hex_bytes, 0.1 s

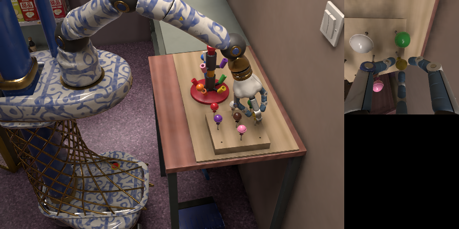R 239 816 865, 35 93 -12, 85 -37 -36, 34, tips 0 -25 147, 22 13 147, -22 13 147. Base. Camera 916, -3 69 73, 100 4 0

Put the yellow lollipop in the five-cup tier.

8007FB817800800800D5C8008168007EE7F080180E7F7800800800800
